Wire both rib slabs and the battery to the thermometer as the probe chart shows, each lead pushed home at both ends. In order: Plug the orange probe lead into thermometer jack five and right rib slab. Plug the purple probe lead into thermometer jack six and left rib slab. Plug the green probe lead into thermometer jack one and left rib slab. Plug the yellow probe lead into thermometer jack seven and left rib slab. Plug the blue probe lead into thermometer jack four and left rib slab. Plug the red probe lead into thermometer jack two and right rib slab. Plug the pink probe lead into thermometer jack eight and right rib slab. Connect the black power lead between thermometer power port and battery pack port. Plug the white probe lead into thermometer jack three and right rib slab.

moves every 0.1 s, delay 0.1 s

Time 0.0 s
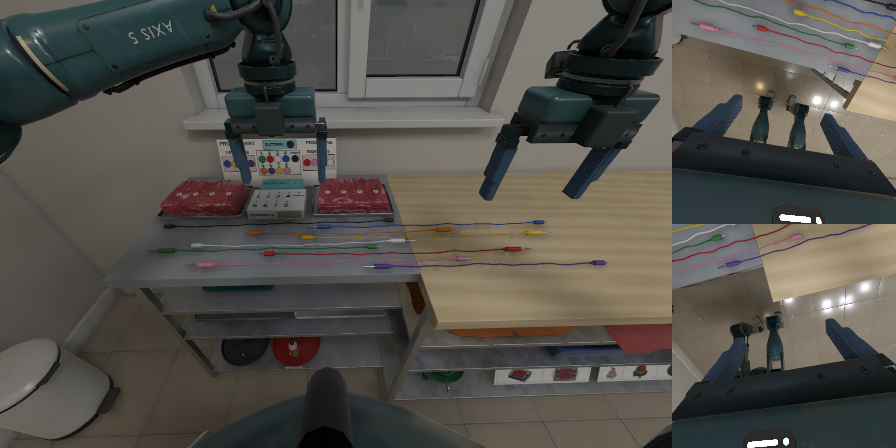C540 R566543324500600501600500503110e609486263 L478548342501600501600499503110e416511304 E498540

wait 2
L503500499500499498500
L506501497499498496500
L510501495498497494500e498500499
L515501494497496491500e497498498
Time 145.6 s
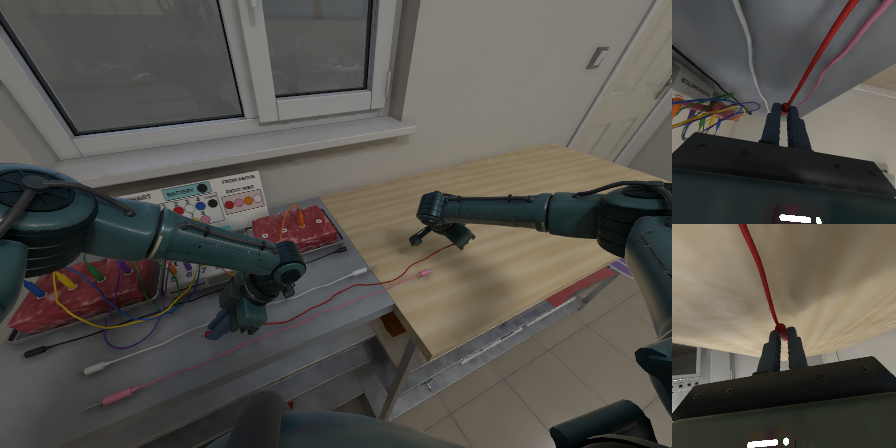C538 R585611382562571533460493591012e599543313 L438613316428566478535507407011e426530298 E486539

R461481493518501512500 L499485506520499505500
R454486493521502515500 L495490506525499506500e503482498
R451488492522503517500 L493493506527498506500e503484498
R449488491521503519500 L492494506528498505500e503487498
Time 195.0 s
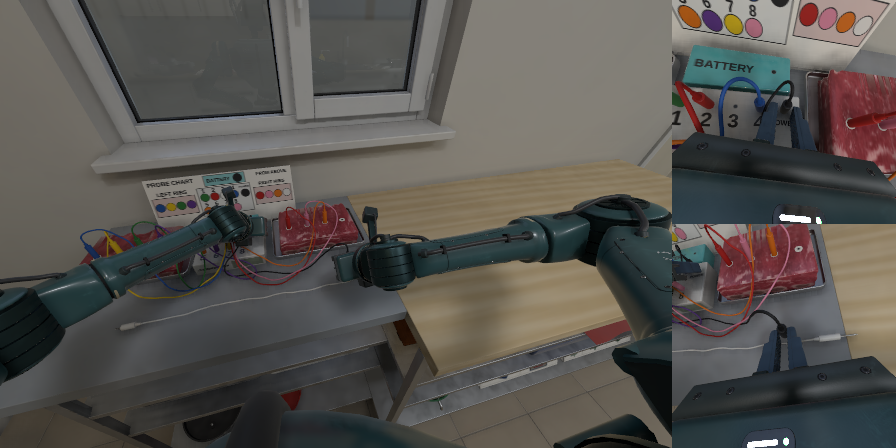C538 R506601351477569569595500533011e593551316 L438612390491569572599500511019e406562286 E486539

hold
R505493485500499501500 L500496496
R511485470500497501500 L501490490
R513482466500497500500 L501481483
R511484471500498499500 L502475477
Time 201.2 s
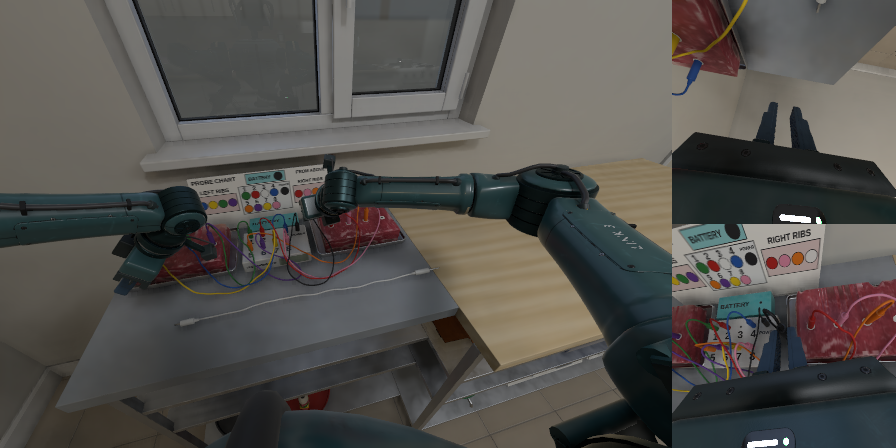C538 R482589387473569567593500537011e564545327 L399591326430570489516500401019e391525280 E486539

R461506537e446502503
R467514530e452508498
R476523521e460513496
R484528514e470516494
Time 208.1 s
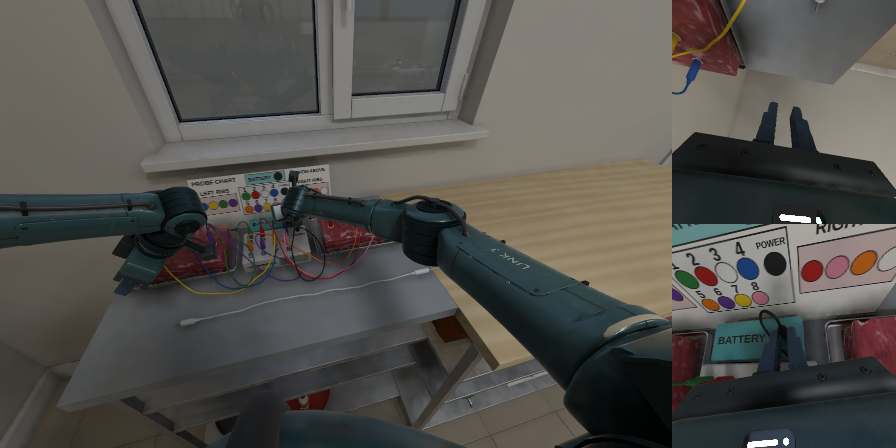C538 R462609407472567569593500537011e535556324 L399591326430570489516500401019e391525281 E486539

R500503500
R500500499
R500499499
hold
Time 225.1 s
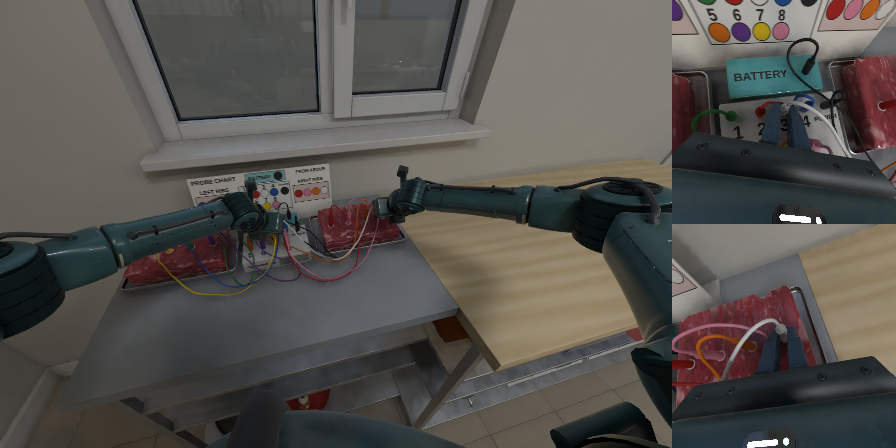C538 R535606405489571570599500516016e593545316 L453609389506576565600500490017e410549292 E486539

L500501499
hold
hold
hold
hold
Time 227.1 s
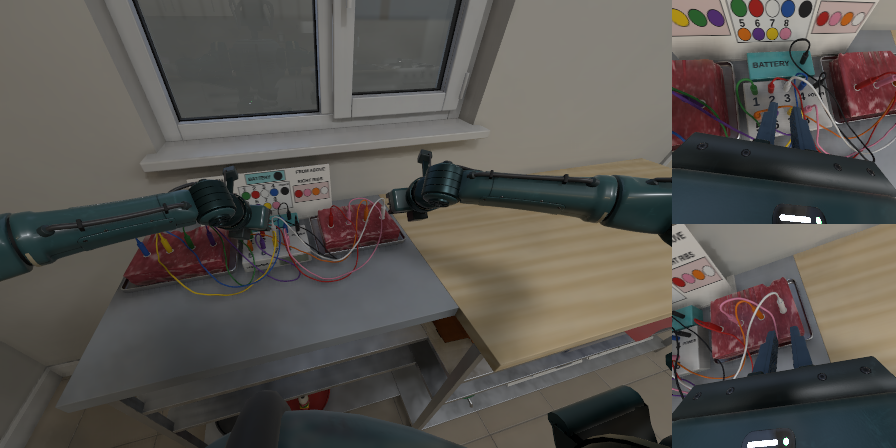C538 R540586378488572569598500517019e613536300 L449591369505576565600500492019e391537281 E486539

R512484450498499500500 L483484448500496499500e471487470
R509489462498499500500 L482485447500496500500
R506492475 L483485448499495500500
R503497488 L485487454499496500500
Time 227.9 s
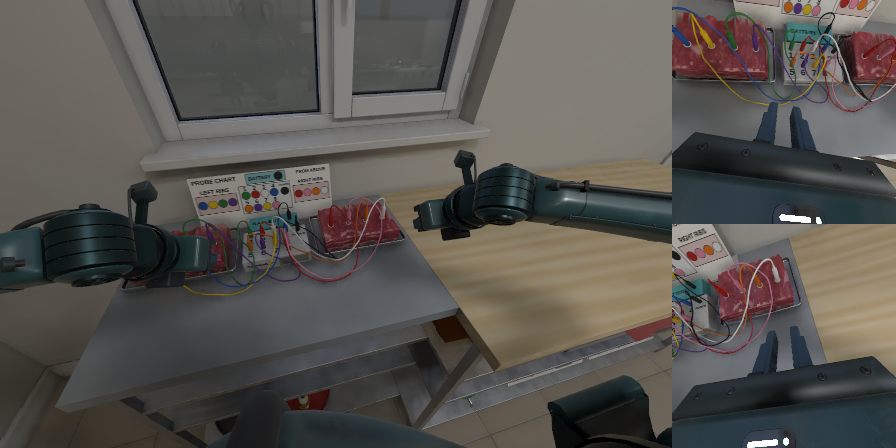C538 R545578357487573567598500519019e621535289 L438579331498576565600500503019e373532258 E486539

hold
hold
hold
hold
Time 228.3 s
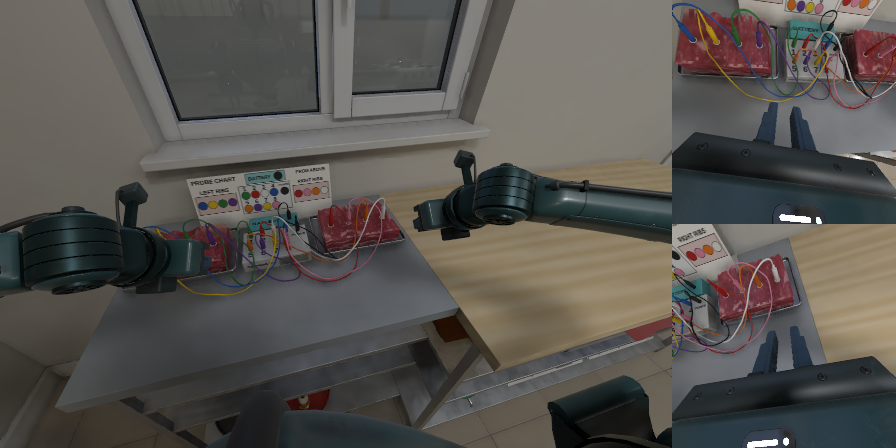C538 R545578357487573567598500519019e621535289 L437579329498576565600500504019e373531258 E486539

L503502512500501500500
L508505525499502500500
L512507536498503500500e517497527
L515508543497504500500
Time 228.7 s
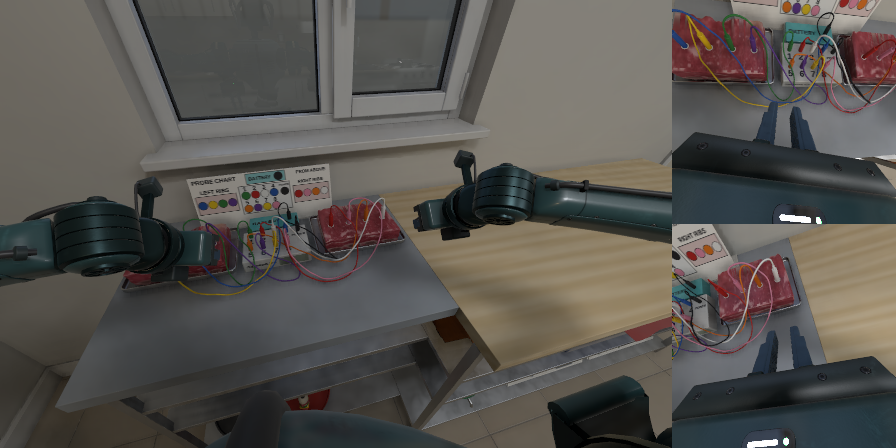C538 R545578357487573567598500519019e621535289 L440580339499577563600500501019e377531265 E486539

L516508549497505501500
L517509552497505500500
L517511552497505500500
L516514550498505500500e532507530
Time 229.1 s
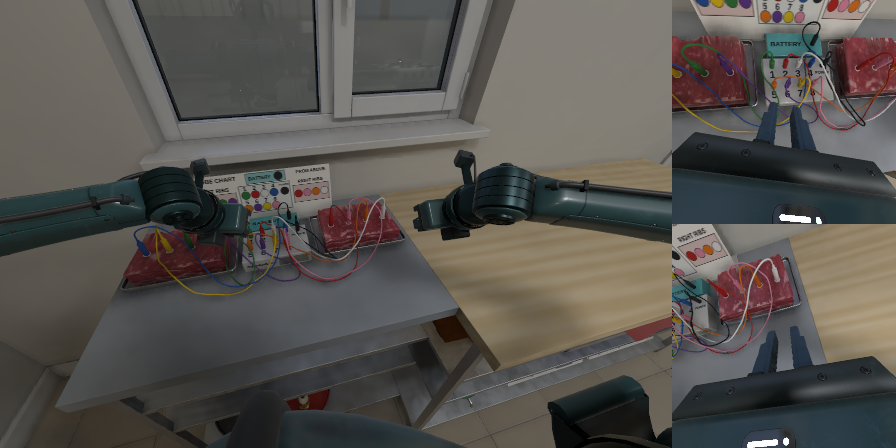C538 R545578357487573567598500519019e621535289 L447584361503581559600500494019e389533279 E486539

L514520547499504500500e532511527
L510526542499502500500e531514523
L507531535
L504530527
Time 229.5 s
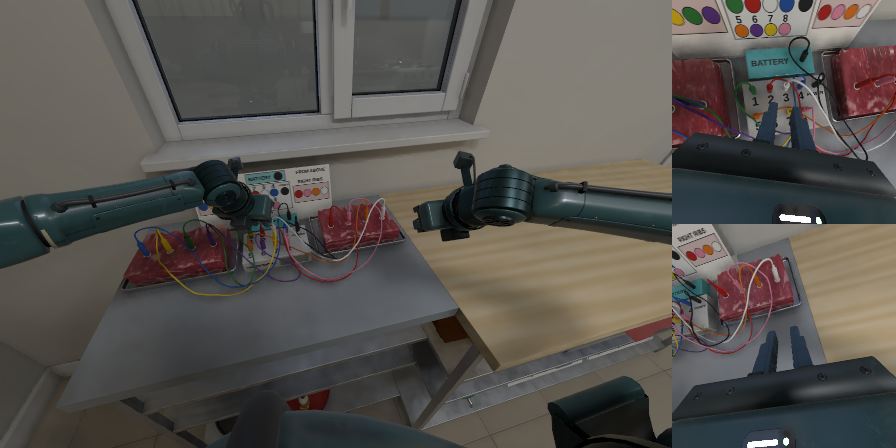C538 R545578357487573567598500519019e620535289 L452595379505582557600500491019e403539290 E486539

L502523518501501500500
L501515511
L500508506
L500503502
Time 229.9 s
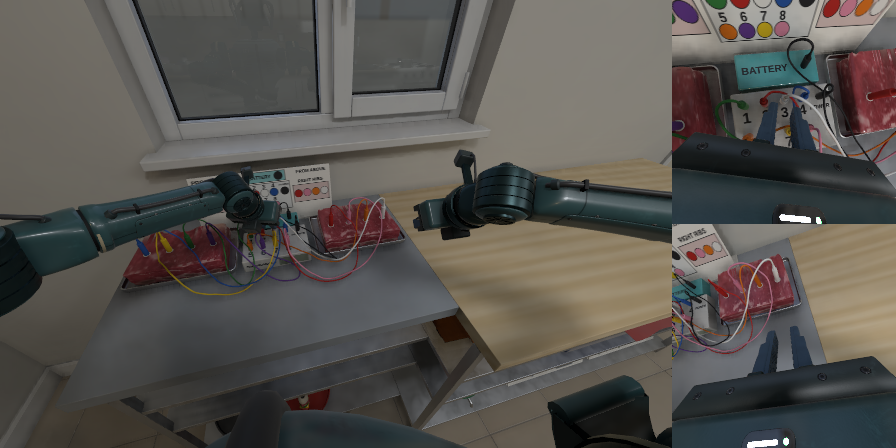C538 R545578357487573567598500519019e621535289 L453603384506582557599500489019e408544292 E486539

hold
hold
hold
L500506504
L501511508
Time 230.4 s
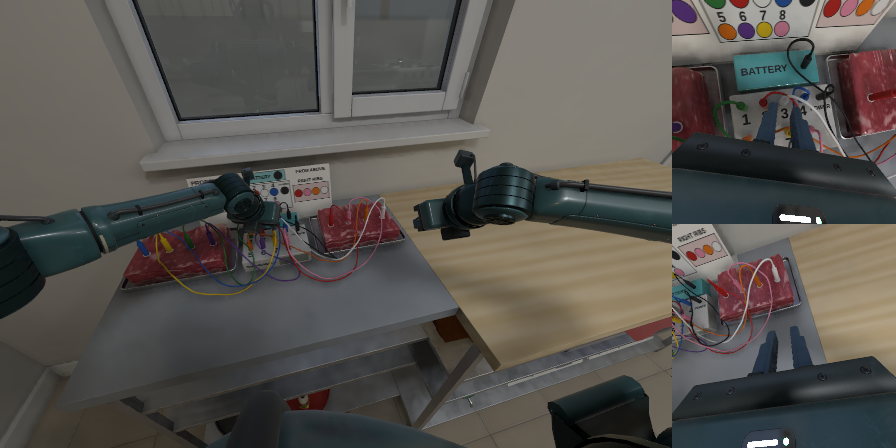C538 R545578357487573567598500519019e621535289 L453604385506582557599500490019e409544293 E486539

L502513509
L502512509
L501512508
L501511507
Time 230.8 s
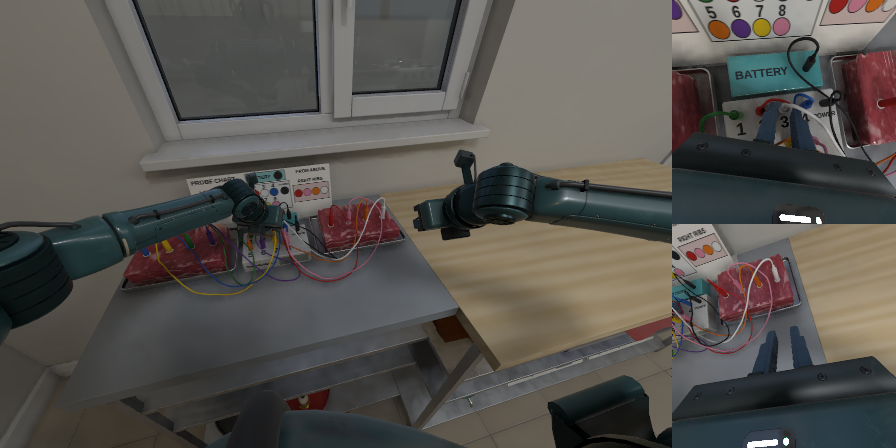C538 R545578357487573567598500519019e621535289 L453609389506582557599500490019e414548294 E486539

L500506505
hold
hold
L500501500500500500491
L500501500500500500491
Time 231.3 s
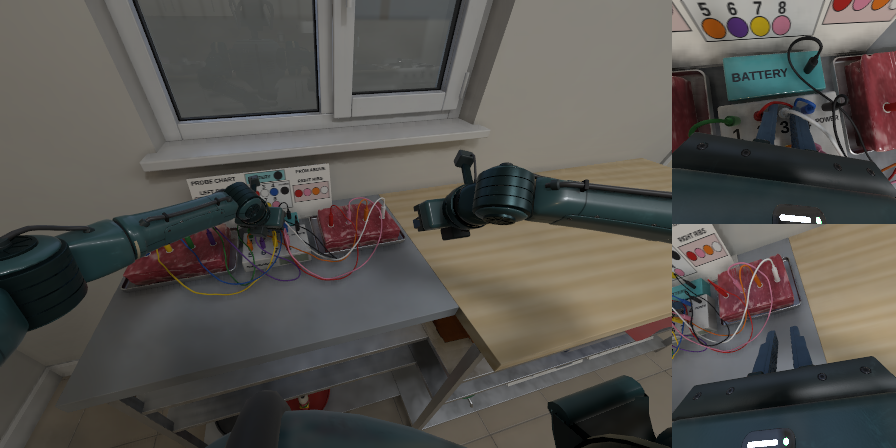C538 R545578357487573567598500519019e621535289 L453611390506582557599500490019e415549295 E486539

L500501500500500500491
hold
hold
L500500501500500500494
L500500501500500500494
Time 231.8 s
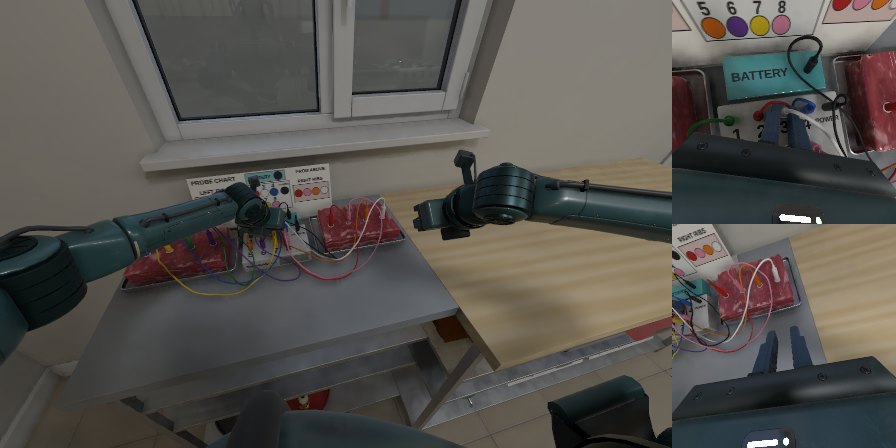C538 R545578357487573567598500519019e621535289 L453611390506582557599500490011e415549294 E486539

L500500501500500500494
hold
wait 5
L500505501
L500509501
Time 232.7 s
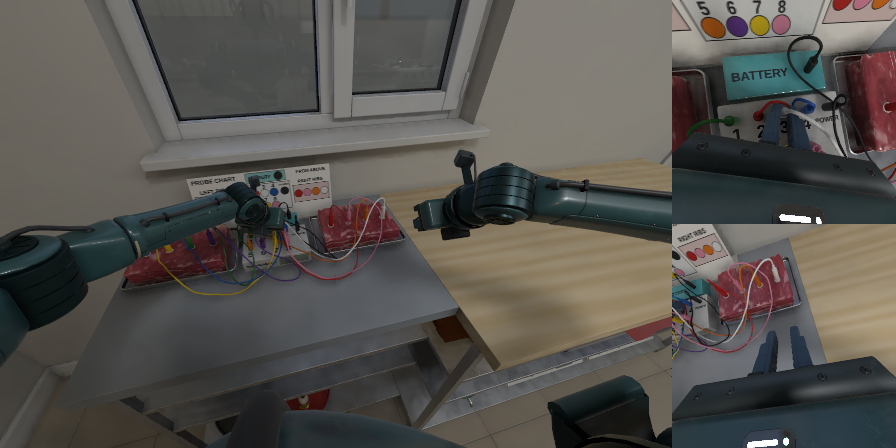C538 R545578357487573567598500519019e621535289 L453611390506582557599500490011e415549295 E486539

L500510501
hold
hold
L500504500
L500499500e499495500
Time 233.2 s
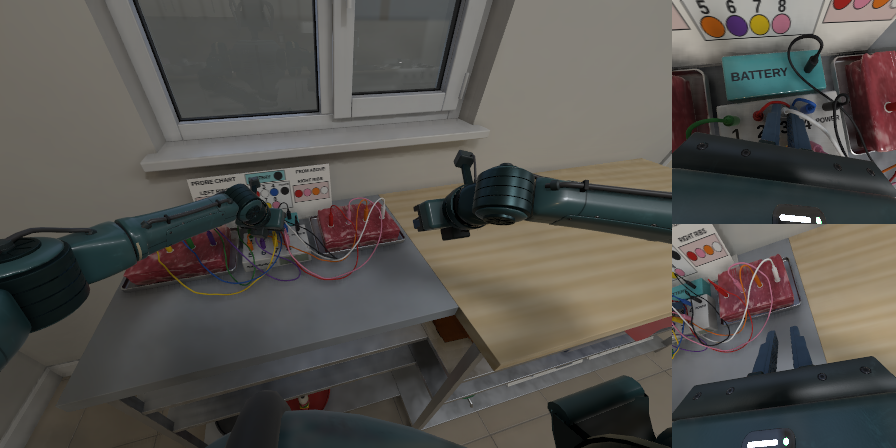C538 R545578357487573567598500519019e621535289 L453611390506582558599500490011e415550295 E486539

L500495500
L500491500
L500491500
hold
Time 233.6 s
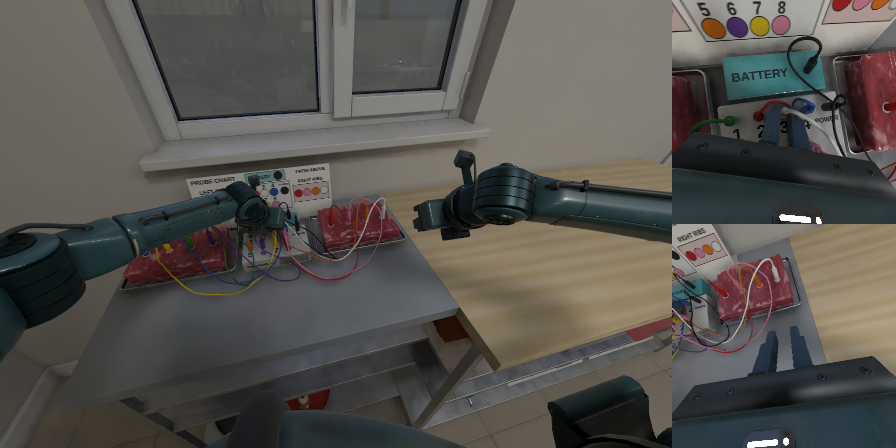C538 R545578357487573567598500519019e621535289 L453610390506582557599500490012e415548294 E486539

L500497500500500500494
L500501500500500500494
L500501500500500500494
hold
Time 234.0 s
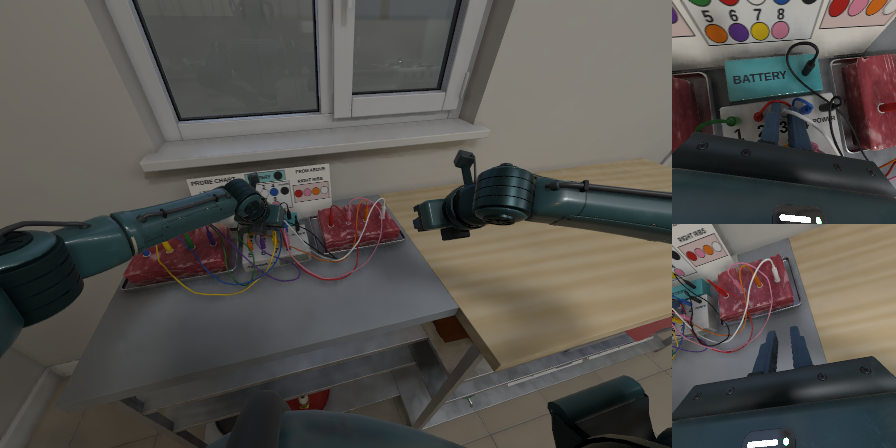C538 R545578357487573567598500519019e621535289 L454609390506582557599500490011e415548295 E486539

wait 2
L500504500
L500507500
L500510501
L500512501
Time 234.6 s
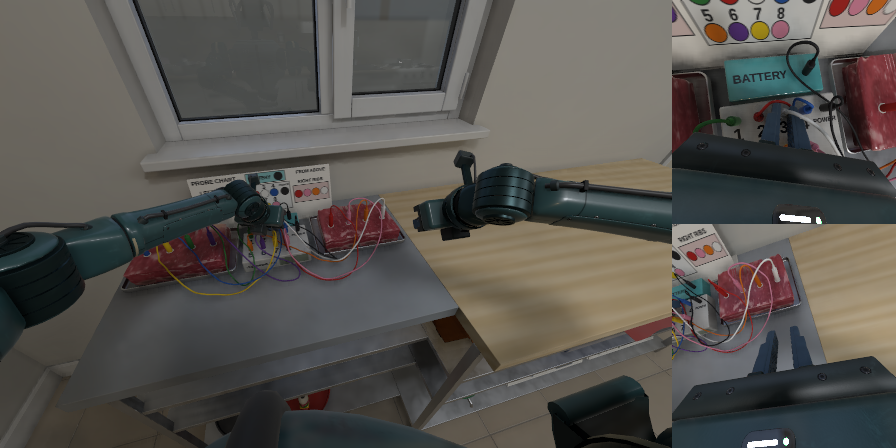C538 R545578357487573567598500519019e620535289 L453610390506582557599500490011e415549295 E486539

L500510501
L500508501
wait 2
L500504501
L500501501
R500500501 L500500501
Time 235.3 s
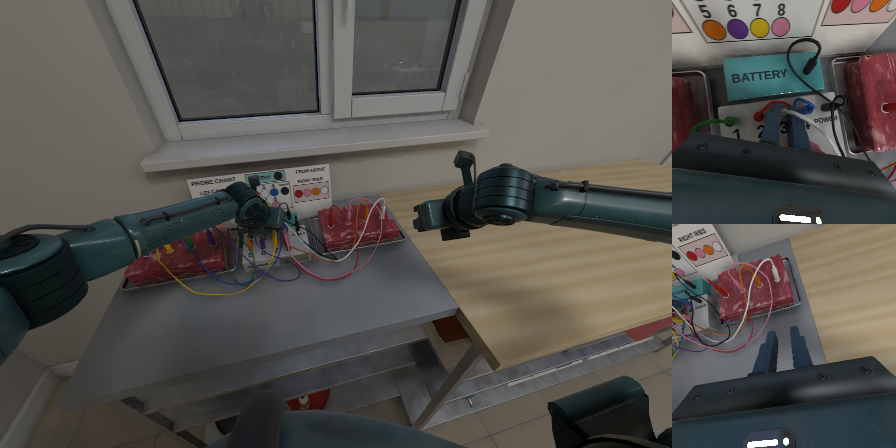C538 R545578357487573567598500519019e621535289 L453610390506582557599500490011e415549295 E486539

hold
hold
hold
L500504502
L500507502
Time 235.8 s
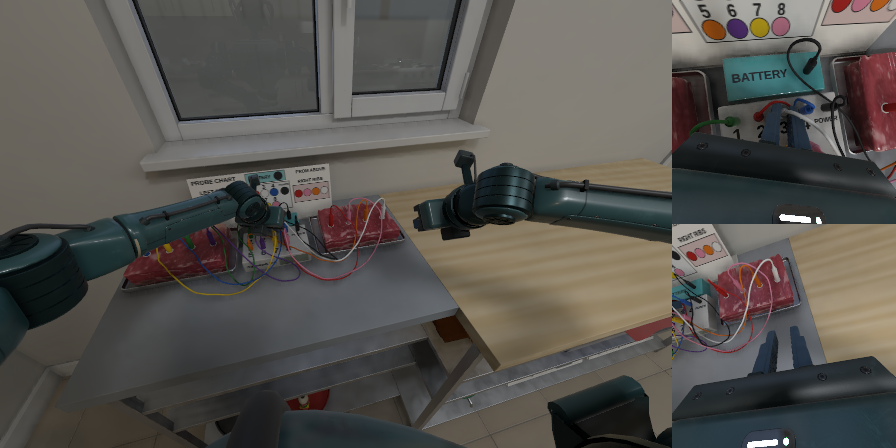C538 R545578357487573567598500519019e621535289 L453610390506582557599500490011e416549295 E486539

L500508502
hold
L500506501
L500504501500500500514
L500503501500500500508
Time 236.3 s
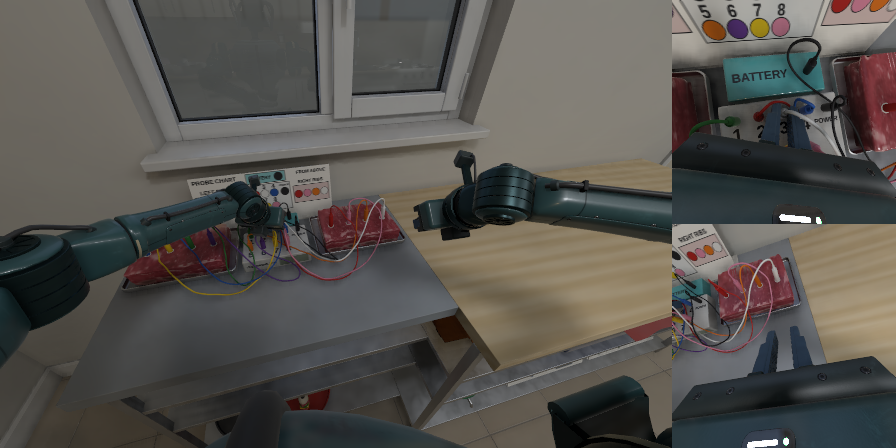C538 R545578357487573567598500519019e621535289 L453610390506582557599500490011e415549295 E486539

hold
hold
hold
hold
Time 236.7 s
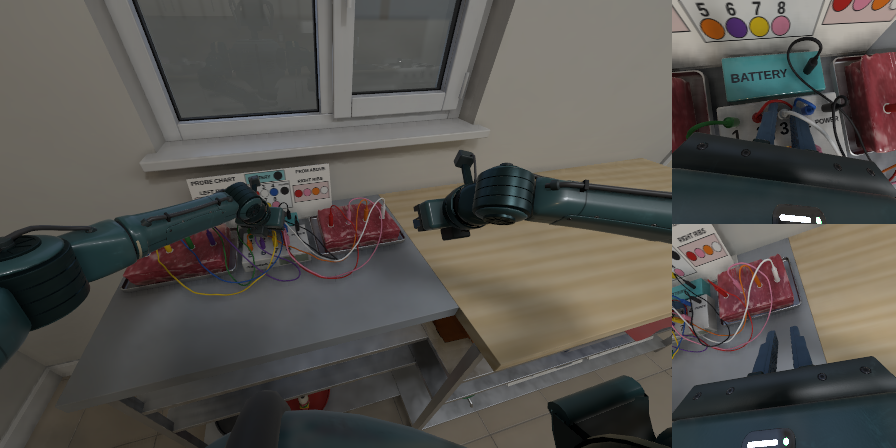C538 R545578357487573567598500519019e621535289 L453611390506582557599500490019e416549295 E486539

L499493494
L498485488
L497480486
L499482487e486485496
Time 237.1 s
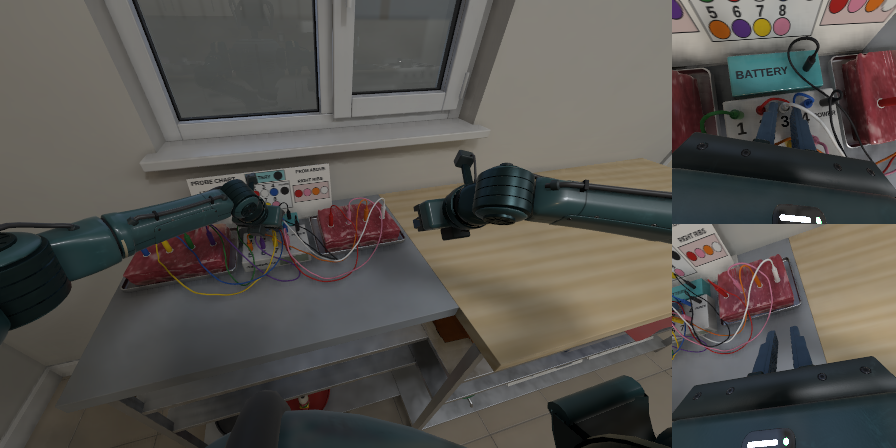C538 R545578357487573567598500519019e621535289 L453606386506582557599500490019e410546293 E486539

L500490492
hold
L499500500
hold
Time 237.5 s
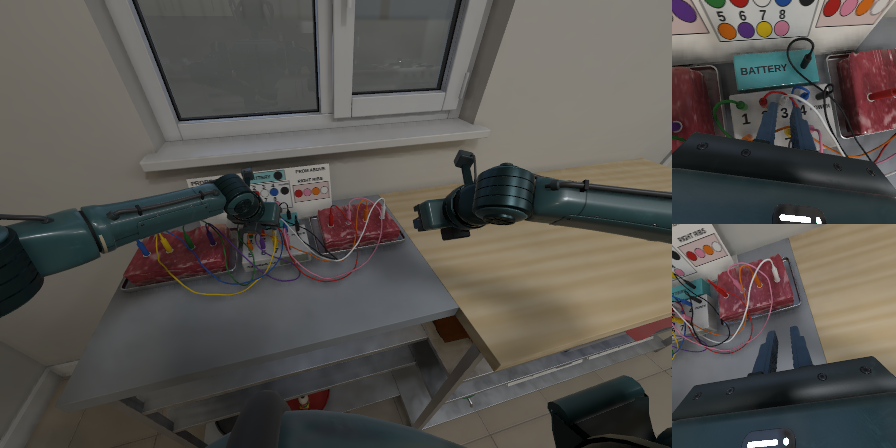C538 R545578357487573567598500519019e621535289 L453603384506582557599500490019e408543292 E486539

hold
hold
hold
L499488492
L499476483
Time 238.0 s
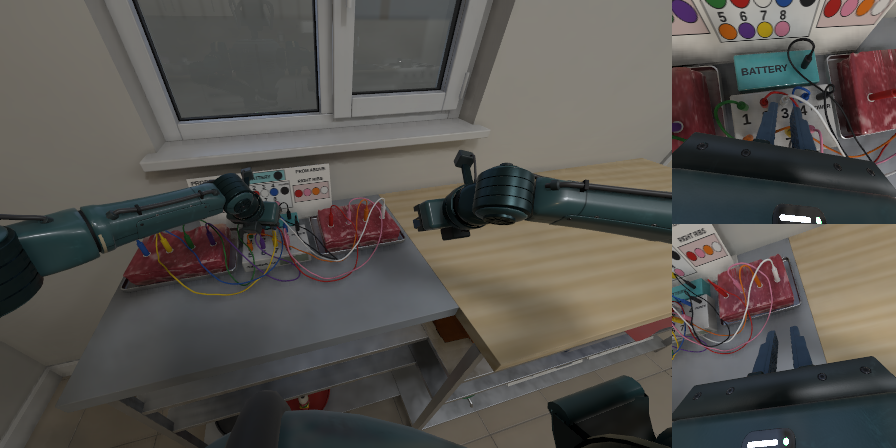C538 R545578357487573567598500519019e621535288 L453601383506582557599500490019e407542291 E486539

L498470479
L498472479
L498468479
L498464479
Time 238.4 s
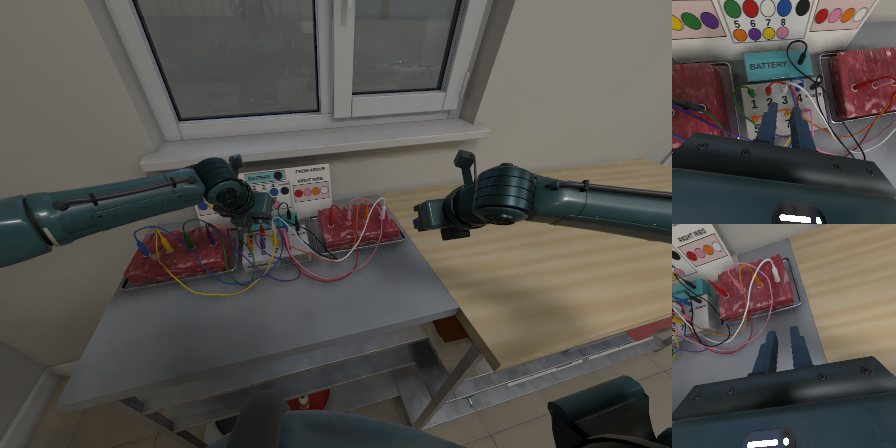C538 R545578357487573567598500519019e621535289 L452587374506582558599500490019e399535287 E486539

L497463478499500500500e487476489
L497465479e488479489
L499478486e493488493
hold
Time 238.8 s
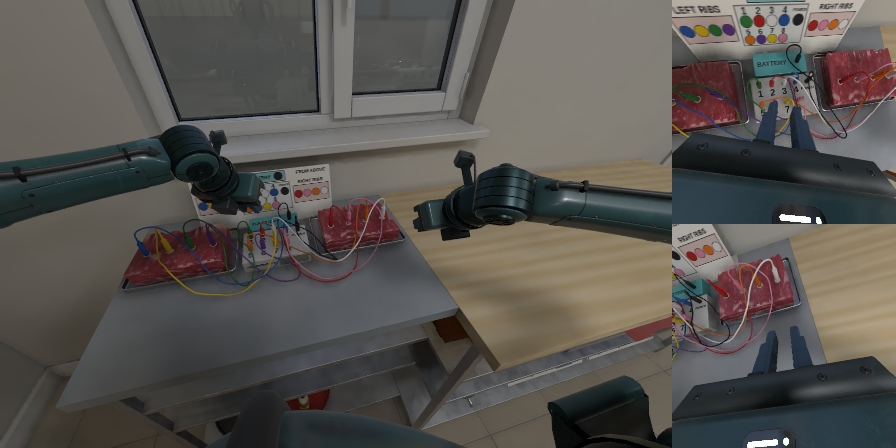C538 R545578357487573567598500519019e621535289 L451574366506582557599500490019e394528283 E486539

hold
hold
hold
hold
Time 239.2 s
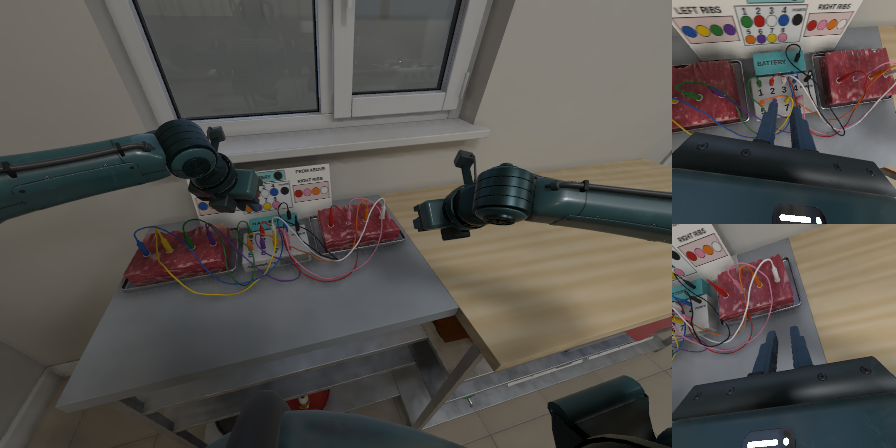C538 R545578357487573567598500519019e621535289 L451574366506582557599500490019e394527283 E486539

hold
hold
hold
hold
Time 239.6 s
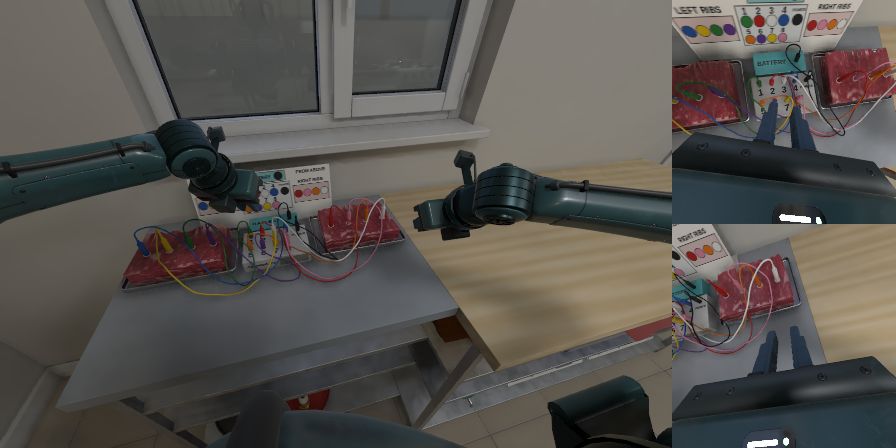C538 R545578357487573567598500519019e621535289 L451574366506582557599500490019e394527283 E486539

hold
hold
hold
hold
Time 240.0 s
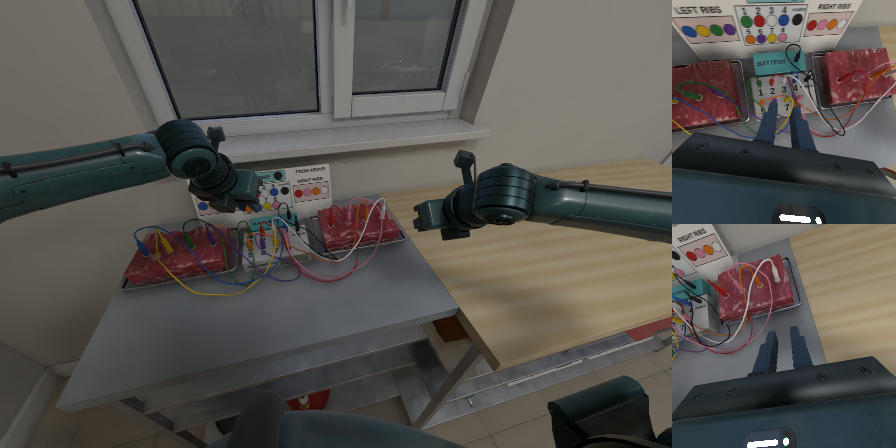C538 R545578357487573567598500519019e621535289 L451574366506582557599500490019e394527283 E486539

done
